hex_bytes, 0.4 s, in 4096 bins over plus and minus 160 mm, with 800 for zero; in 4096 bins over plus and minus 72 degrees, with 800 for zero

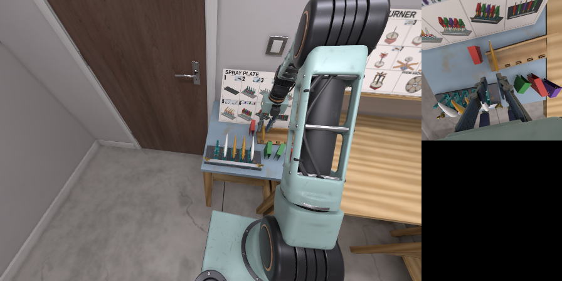R 268 608 521, 0 100 0, 100 0 -8, 28. Base. Camera 740, 0 81 59, 100 0 0

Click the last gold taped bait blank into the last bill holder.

8878D69388068007FCCC2800800800
